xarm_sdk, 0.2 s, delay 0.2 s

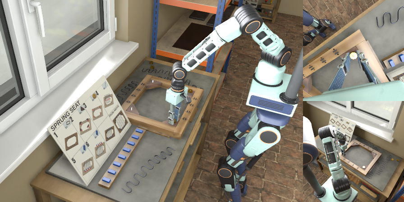R 414 325 79, -1 1 -100, 32 95 0, 24. Base. Camera 125 1468 1070, 27 -75 -60, -93 -38 5
arm.set_servo_cartesian([413.6, 324.5, 79.2, 179.8, -0.5, 161.4])
arm.set_gripper_position(150)
base.move(0.0, 0.0, 0.0)

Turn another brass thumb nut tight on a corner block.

arm.set_servo_cartesian([413.7, 324.8, 79.2, 180.4, -0.4, 109.8])
arm.set_gripper_position(121)
base.move(0.0, 0.1, 0.0)
